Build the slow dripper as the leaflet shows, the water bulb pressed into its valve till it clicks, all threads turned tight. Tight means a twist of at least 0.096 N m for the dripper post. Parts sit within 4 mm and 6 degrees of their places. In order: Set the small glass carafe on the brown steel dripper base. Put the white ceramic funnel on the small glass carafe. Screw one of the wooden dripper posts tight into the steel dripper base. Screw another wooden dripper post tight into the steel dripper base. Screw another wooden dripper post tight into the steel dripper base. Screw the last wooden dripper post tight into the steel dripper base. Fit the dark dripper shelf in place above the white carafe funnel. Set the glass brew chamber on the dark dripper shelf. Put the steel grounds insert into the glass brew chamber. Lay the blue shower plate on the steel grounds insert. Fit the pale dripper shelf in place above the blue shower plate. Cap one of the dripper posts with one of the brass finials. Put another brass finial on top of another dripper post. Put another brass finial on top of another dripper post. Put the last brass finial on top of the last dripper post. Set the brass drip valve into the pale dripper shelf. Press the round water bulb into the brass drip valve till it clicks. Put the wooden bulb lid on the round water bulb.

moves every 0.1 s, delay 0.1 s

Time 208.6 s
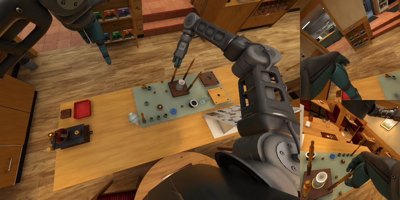C567 R549632371499600500451499413020t515529625i524564625m506564626r490540566e597573317 L462559320500600500551500414096t515512623i521394624m504394625r487393622e412539236 E469567

hold
hold
Rt500506500i499495500m500494500
R499499500
Rt500505500i500495500m500494500
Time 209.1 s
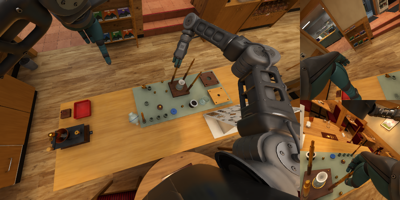C567 R549632371499600500452500412015t515532625i524562626m506561626r490540566e597574317 L462559320500600500551500414096t515512623i521394624m504394625r487393622e412539236 E469567

Rt500505500i500495500m500494500
Rt500505500i500495500m500494500
Rt500501500i500494500m500499500
Rt500505498i499498499m500497498
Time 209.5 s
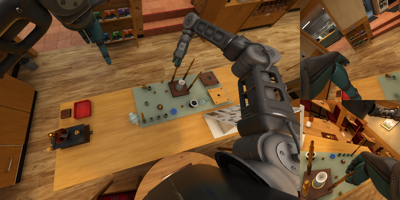C567 R548631371499600500452500412006t515535625i524557626m506556627r490540566e597573317 L462559320500600500551500414096t515512623i521394624m504394625r487393622e412539236 E469567

Rt501511496i499496498m500494497r500500498
Rt502515495i498495497m499492496r500500497
R500500500500504500500t501512496i499495498m499494497r500500497
R500500500500523500500r500500497
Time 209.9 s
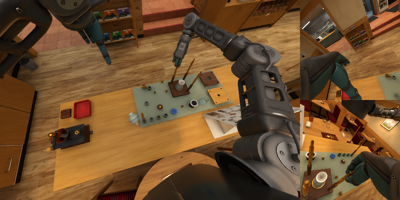C567 R548632371499600500451500413004t515537624i524557625m506555625r490540564e597573317 L462559320500600500551500414096t515512623i521394624m504394625r487393622e412539236 E469567

R501500499500543500500i499494498r500500497
R502500499501554500500m500497498r500500497e551495475
R501500499500556500500t502512496m500496498r500500497
R501500499500555500500t502513495i498493497m500494497r500501497
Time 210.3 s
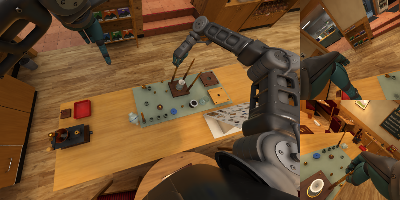C567 R549631371500600501410500457003t514538624i524557625m506555625r490540560e610573311 L462559320500600500551500414096t515512623i521394624m504394625r487393622e412539236 E469567

R501500499500553501500t503514495i498492497m500493497
R500500499501548501500r500501498
R500500499501542501500r500501499
R500500500500538500500r500501499
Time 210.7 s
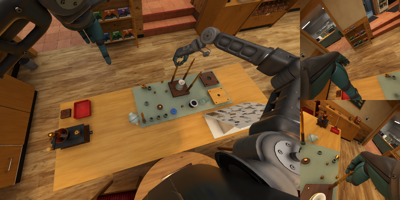C567 R549631371499600500404499528002t515538624i524557625m506555625r490542557e626571298 L462559320500600500550500414096t515512623i521394624m504394625r487393622e412539236 E469567

R500500500500537500500
R500500499500537500500
R500500499500536500500m500495498r500501499
R500500500500537500500i497491497
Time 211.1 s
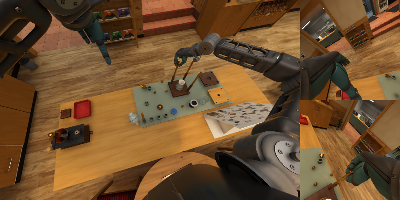C567 R549631370499600500432499573002t515538624i525557625m506554625r490542556e631570293 L462559320500600500551500414096t515512623i521394624m504394625r487393622e412539236 E469567

R500500500501539500500
R500500500501542500500
R499500500500547500500
R499500501500553500500
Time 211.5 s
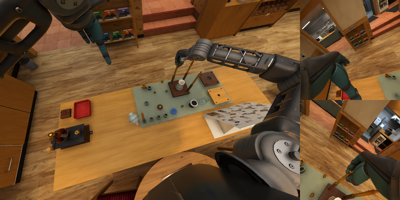C567 R549631370499600500483500599002t515538624i524557626m506554625r490543555e630570294 L462559320500600500551500414096t515512623i521394624m504394625r487393622e412539236 E469567

R499499501500556500500t502512496m500496498e467506530
R500499500500556500500t502514495i498490496e461504531
R500499501500556499500e458500530
R500499501500556499500t502512496i498492497
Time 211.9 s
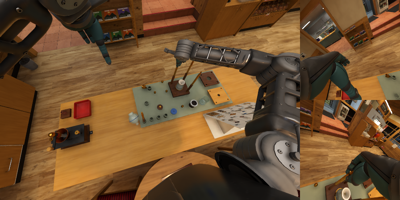C567 R548632370498600500559501581002t515538624i524557625m506554625r490543555e617573306 L462559320500600500551500414096t515512623i521394624m504394625r487393622e412539236 E469567

R500499500500557499500t502510497i498493498m501498499
R500499500500553499500t502512496i498493497m500497498e462504517
R500499500500533499500t502513495i498491496
R501499500500512499500t503515495m500495498
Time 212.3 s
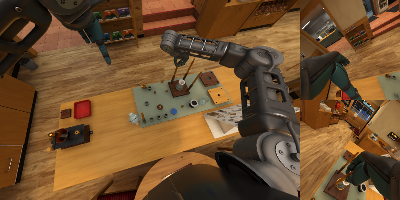C567 R548632370499600501599501517003t514537624i524557625m506554625r490543555e600574316 L462559320500600500551500414096t515512623i521394624m504394625r487393622e413539236 E469567

R501499500500502500500t503512496i498492497m500496498
Rt503514495i498491497
Rt502511496i498493497
Rt501504499i499498499m500499500
Rt500499500i500501500m500501500
Rt500497500i500503500m500503500
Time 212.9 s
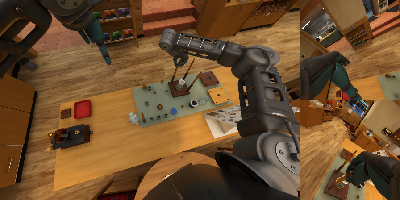C567 R548632370499600501599501512003t514537624i524557625m506554625r490543555e597574317 L462559320500600500551500414096t515512623i521394624m504394625r487393622e412539236 E469567

R501499500500496500500t500495500i500505500m500505500
R501500500500477500500t500493500i500508500m500511500r500498504
R501501500500457500500t501495500i500504500m500508500r500497506
R501501499500447500500r500498508
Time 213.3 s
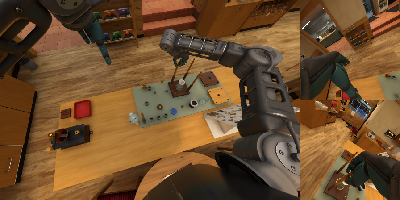C567 R548632370499600501597501525015t514532624i524563625m506560625r490543556e600574316 L461559320500600500551500414096t515512623i521394624m504394625r487393622e412539236 E469567

R501500499500444500500
R501500500499444500500r500500504e543491473
R501500500499444500500
R500500500500444501500
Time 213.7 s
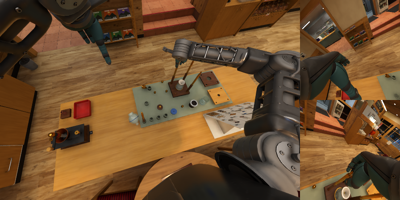C567 R549632370500600500549500587021t515529624i524564625m506565625r490541564e617571306 L462559320500600500551500414096t515512623i521394624m504394625r487393622e412539236 E469567

R501500500500445501500r500500501
R501500500500451501500
R500500501499457501500
R500500501499460501500
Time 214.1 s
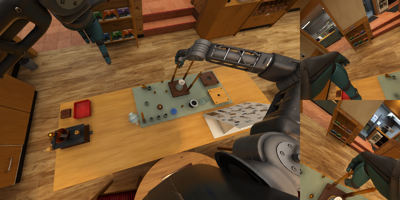C567 R549631370500600500474500596021t515529624i524564625m506565625r490540566e630570295 L462559320500600500551500414096t515512623i521394624m504394625r487393622e412539236 E469567

R501500502500462501500
R501500501500463501500
R500500501500464500500
R499500501500463500500
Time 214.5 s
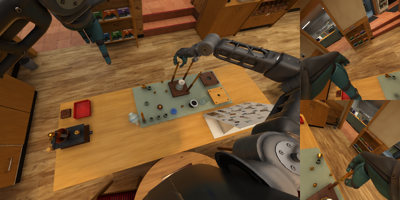C567 R549631370499600500427499568021t515529624i524564625m506565625r490540566e631569293 L462559320500600500551500414096t515512623i521394624m504394625r487393622e412539236 E469567

R499500501500461500500
R499500500500459501500e482501520
R499499500500454501500
R499499501500449500500
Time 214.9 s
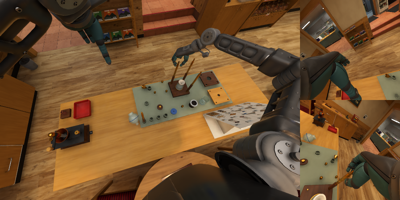C567 R549631371499600500402499519021t515529624i524564625m506565625r490540566e626570299 L462559320500600500551500414096t515512623i521394624m504394625r487393622e412539236 E469567

R499501500500446500500
R499500500500444500500
R499500500500444499500e448502529
R499500500500449499500
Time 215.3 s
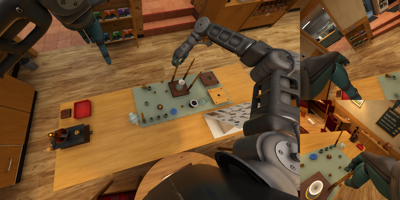C567 R549631371498600501416499445021t515529624i524564625m506565625r490540566e610573311 L462559320500600500551500414096t515512623i521394624m504394625r487393622e412539236 E469567

R499500500500469499500
R500501500500488499500
R502501500500498499500
hold
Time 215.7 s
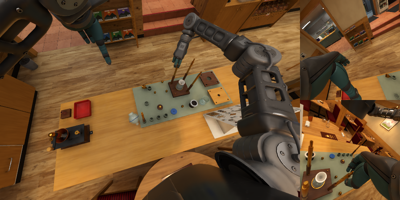C567 R548632371499600500452500412021t515529624i524564625m506565625r490540566e597573317 L462559320500600500551500414096t515512623i521394624m504394625r487393622e412539236 E469567

R500500500
hold
Rt500505500i500496500m500496500
hold
Ri500495500m500495500
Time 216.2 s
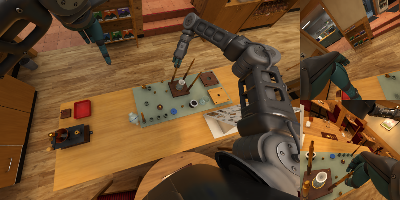C567 R548632371499600500452500412016t515531624i524562625m506563625r490540566e597573317 L462559320500600500551500414096t515512623i521394624m504394625r487393622e412539236 E469567

Rt500504500i500495500m500495500
Rt500504500i500495500m500495500
Rt500504500i500495500m500495500
Rt500499500i499500500m500495500
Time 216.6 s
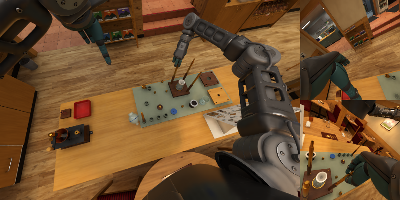C567 R548632371499600500452500412007t515535625i524557626m506557625r490540566e597573317 L462559320500600500551500414096t515512623i521394624m504394625r487393622e412539236 E469567

Rt500504499i499498499m500499499
Rt501510497i498495498m500497498r500500498
Rt501515495i499493497m500496497r500500497
Rt501511496i499494498m500496498
Rt501511497i499493498m500495498r500500497
R500500500500505500500r500500497
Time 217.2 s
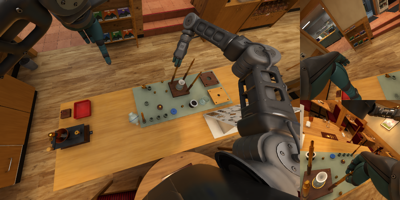C567 R548632371499600500452500413004t515537624i524556625m506556625r490540563e597573317 L462559320500600500551500414096t515512623i521394624m504394625r487393622e412539236 E469567

R500500500500525500500
R501500500500545500500t501512496r500500497e542496481
R502500499500554500500t502513495
R501500499500556500500t502514495i498493497m500494497r500501497
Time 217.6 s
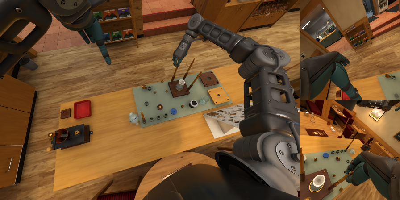C567 R549631371500600500425500434004t514537624i524556625m506555625r490540560e606573313 L462559320500600500550500414096t515512623i521394624m504394625r487393622e412539236 E469567

R501501499500555500500t503515495i498492497
R501500499501553500500r500501498
R501500499501548501500r500501499
R501501499501543501500t503514495m499492496
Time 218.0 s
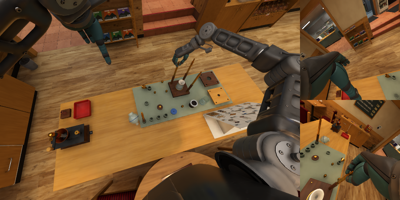C567 R549631371500600500400500507003t514538624i525556625m506556625r490542557e624571301 L462559320500600500550500414096t515512623i521394624m504394625r487393622e412539236 E469567

R500501500500540500500
R500500500500538500500
R500500499500537500500
R500500499500537500500m500495498r500501499
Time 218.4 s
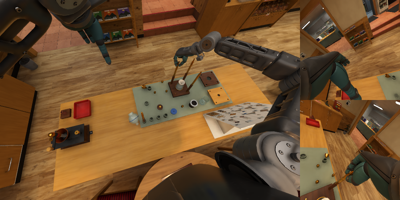C567 R549631370499600500421499561002t514538624i525556625m506555624r490542556e631570293 L462559320500600500551500414096t515512623i521394624m504394625r487393622e412539236 E469567

R500500500500538500500
R500500500500540500500
R500500500501543500500
R500500500501549500500
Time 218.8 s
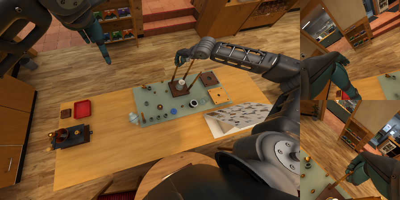C567 R549631370499600500465500594002t514538624i525556626m506555625r490543555e631570294 L462559320500600500551500414096t515512623i521394624m504394625r487393622e412539236 E469567

R499500501500554500500t504514495i497491496
R499500501500556500500e465505531
R500500500500556499500e459500532
R500499500500556499500
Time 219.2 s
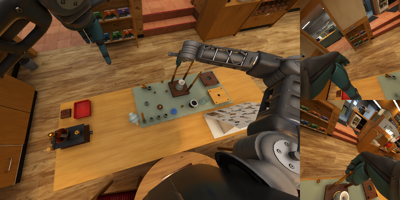C567 R548632370498600500538501592002t515538624i525556625m506554624r490543555e620572304 L462559320500600500551500414096t515512623i521394624m504394625r487393622e412539236 E469567

R500499501500556499500
R500499501500556499500
R500499500500548499500e465505515
R501499500500527500500
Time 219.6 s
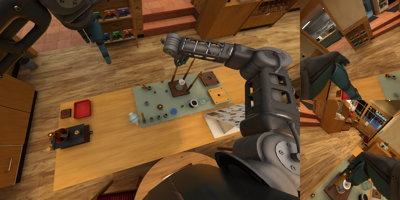C567 R548631370499600501593501535002t515538624i525556625m506554625r490543555e602574315 L462559320500600500551500414096t515512623i521394624m504394625r487393622e413539236 E469567

hold
hold
hold
Rt502509497i498494498m500498499
Rt500501500i500499500m500499500
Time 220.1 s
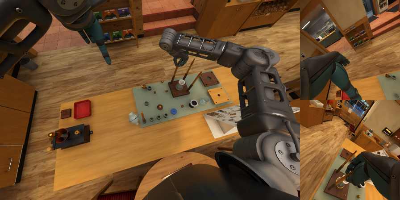C567 R548632370499600501599501512002t515538624i525556625m506554625r490543555e598575317 L462559320500600500551500414096t515512623i521394624m504394625r487393622e412539236 E469567

Rt500498500i500502500m500502500
R501500500500496500500t500497500i500504500m500504500
R501500500500477500500t500494500i500507500m500509500r500499502
R501500500500457500500t500493500i499506500m500508501r500499505
R501500499500446500500t500495500r500497506
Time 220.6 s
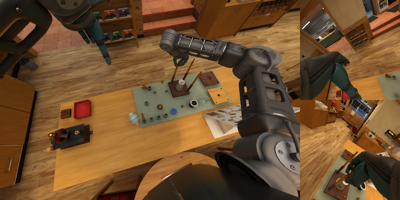C567 R548632370499600501597501525011t515533624i525561625m506559625r490543556e600574316 L461559320500600500551500414096t515512623i521394624m504394625r487393622e412539236 E469567

R501500500500444500500t500499500r500498507
R501500500500444500500m501501500r500499505
R501500500500444500500r500500504
R500500500499444501500
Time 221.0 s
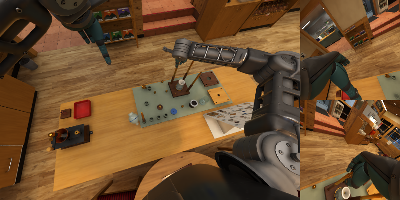C567 R549632370499600500549500587020t515529624i524564625m506564626r490540564e617572306 L462559320500600500551500414096t515512623i521394624m504394625r487393622e412539236 E469567

R500500500499445501500
R501500501500451501500
R501500501500457501500
R500500501500460501500
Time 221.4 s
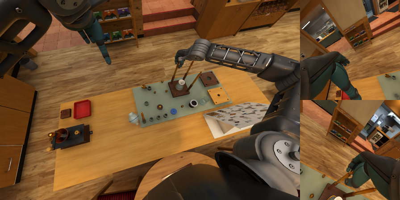C567 R549631370500600500474500596020t515530625i524564625m507564625r490540566e630570295 L462559320500600500551500414096t515512623i521394624m504394625r487393622e412539236 E469567

R500499501500462501500
R500500501500463501500
R500500501500464501500
R500500501500463500500
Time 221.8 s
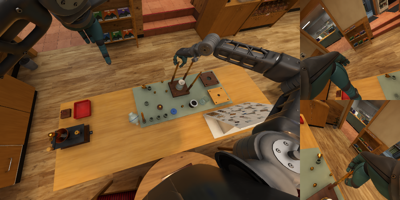C567 R549631370499600500427499568020t515530625i524564625m507564625r490540566e631570293 L462559320500600500551500414096t515512623i521394624m504394625r487393622e412539236 E469567

R500500501500461500500e486500515 Le500501500
R499499501500459501500
R499498501500454500500
R499501499499449500500
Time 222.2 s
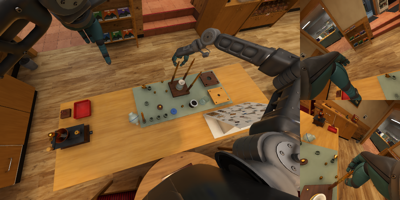C567 R549631371499600501402499519020t515530625i524564625m507564625r490540566e626570299 L462559320500600500551500414096t515512623i521394624m504394625r487393622e412539236 E469567

R498500500500445500500
R499500500500444500500e452504531
R499501500500444500500
R499500500500449499500
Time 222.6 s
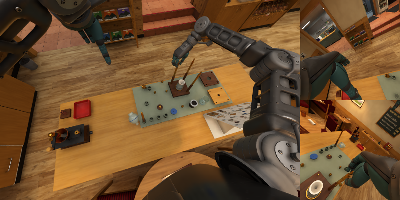C567 R549631371499600501417499445020t515530625i524564625m507564625r490540566e610573311 L462559320500600500551500414096t515512623i521394624m504394625r487393622e412539236 E469567

R499500499500469499500
R500500500500489499500
R502501500500498499500
hold
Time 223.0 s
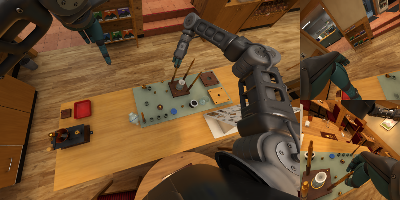C567 R548631371498600500451499413020t515530625i524564625m507564625r490540566e597574317 L462559320500600500551500414096t515512623i521394624m504394625r487393622e413539236 E469567

hold
hold
Rt500502500i500499500m500498500
Rt500505500i500495500m500495500
Rt500505500m500495500
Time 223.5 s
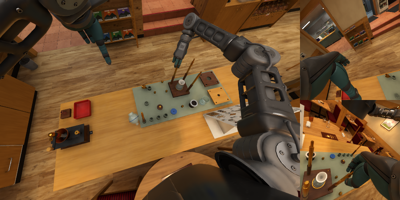C567 R548632371499600500452500412019t515530625i524564625m507564625r490540566e597574317 L462559320500600500551500414096t515512623i521394624m504394625r487393622e412539236 E469567

Rt500505500i500495500m500494500
Rt500505500i500494500m500494500
Rt500503500i500495500m500494500
Rt500500499i500494500m500499500
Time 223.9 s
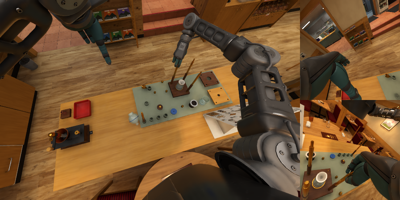C567 R548632371499600500452500412008t515535625i524558626m507557626r490540566e597574317 L462559320500600500551500414096t515512623i521394624m504394625r487393622e412539236 E469567

R500500500t500506498i499498499m499497498
Rt501513496i498496498m499495497r500500498
Rt502517495i498495497m499493496r500500497
Rt501512496i499495498m500494497r500500497
